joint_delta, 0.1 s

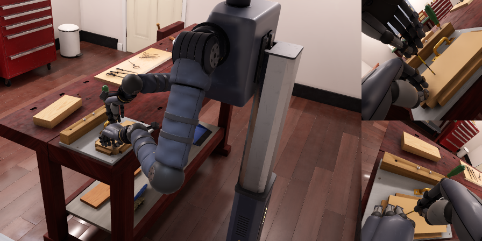R joints 34 -1 -70 91 -5 -104 88, 457 66 112, -1 1 -100, 92 -38 -1, 0, tips 11 49 122, 21 47 123, 4 52 124, -13 47 122, -28 49 109. L joints -6 30 -40 108 -22 -33 48, 433 100 37, 36 -13 -92, -87 32 -38, 1, tips 15 -39 124, 21 -55 126, 4 -55 125, -12 -56 122, -28 -58 109. Torso joints 916. Base. Camera -295 1071 848, 36 -79 -50, -89 -46 7

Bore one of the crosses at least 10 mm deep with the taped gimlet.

R520489484480515468558501t500500500i500500500r500501500l500501500 L499497498491498501500518t501518504i500500500m500500500 B500500500
